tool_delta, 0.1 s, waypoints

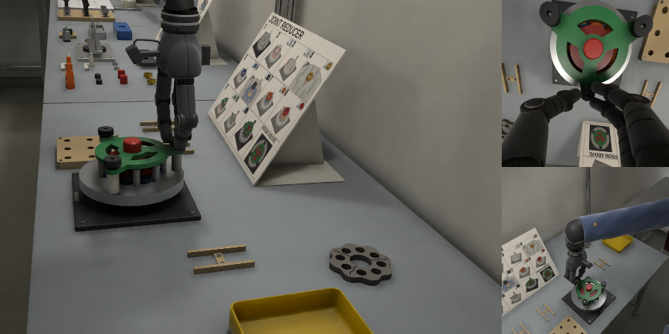R -98 333 853, 0 100 0, -36 0 93, 15, tips 0 -19 176, 15 20 178, -15 19 177. Base. Camera 450, 3 41 91, 100 -8 0

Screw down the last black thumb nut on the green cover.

R502500500500501588486t500508497i500492497m500494498 B500501500
